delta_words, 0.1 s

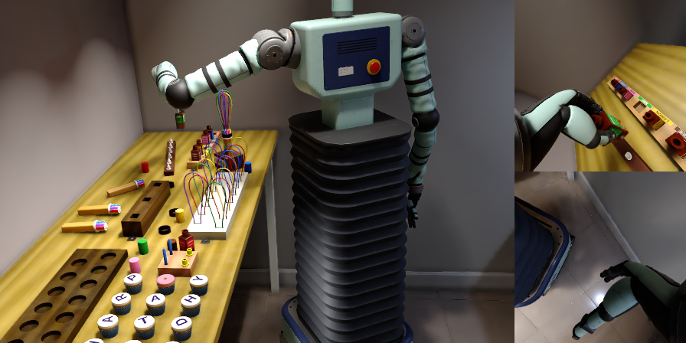R 546 1034 1960, 1 70 -72, 3 72 70, 81, tips 13 -10 103, 18 89 104, 3 90 105. L -328 581 2061, 0 100 -1, -10 -1 -99, 24, tips 13 -20 104, 17 -57 105, 4 -57 105. Base. Camera 1588, -2 37 93, 100 6 0

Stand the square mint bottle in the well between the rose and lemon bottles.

R right 1 near 1 tipaway 0t500500500i500500500m500500500 L right 1 up 1 near 2 tipaway 0 close 14t502483495i500513496m500506498 B510495483
